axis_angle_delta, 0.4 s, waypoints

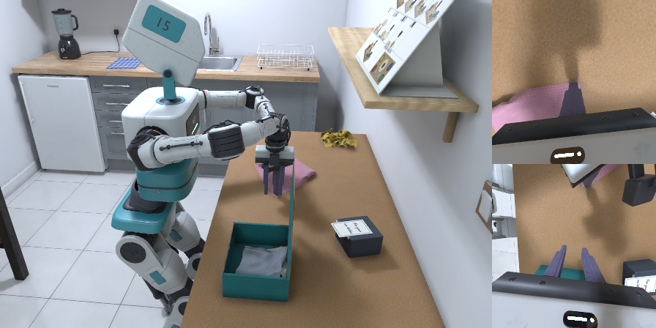R 440 -92 933, 0 -1 -100, 100 0 0, 39. L 452 97 814, 0 1 -100, -76 -64 0, 0. Base. Camera 456 -1297 1673, -8 88 -47, 100 10 0

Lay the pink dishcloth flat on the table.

right position: 0.0 0.0 0.0
left position: 0.2 -3.2 -0.1; rotation: -0.78 -0.38 -0.49 0.4; gripper: 0.0
base: 0.0 0.0 0.0
